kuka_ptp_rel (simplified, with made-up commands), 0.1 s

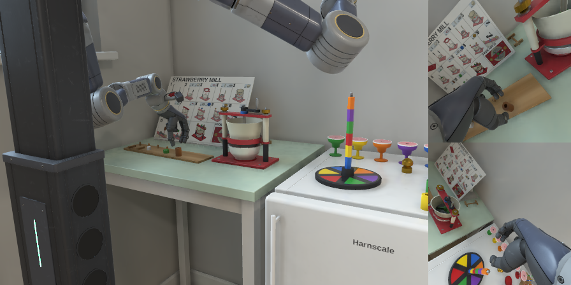R joints 58 64 -47 85 65 -89 -16, 546 -341 1204, 0 0 -100, 91 42 0, 40, tips 15 19 124, 24 75 125, 7 74 125, -10 40 66, -21 39 59. L joints -64 19 80 89 -7 -57 -20, 505 182 913, 0 -1 -100, -100 2 0, 38, tips 14 -21 124, 24 -73 125, 7 -74 126, -10 -40 66, -21 -39 60. Torso joints 752. Base. Camera -564 -655 1218, 82 53 -23, 53 -85 -3

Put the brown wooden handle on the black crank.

R: GRIP(40.6)
L: PTP_REL {A1 -0.08, A2 -0.27, A3 0.08, A4 -0.61, A5 0.22, A6 0.68, A7 0.08}
L: GRIP(37.2)
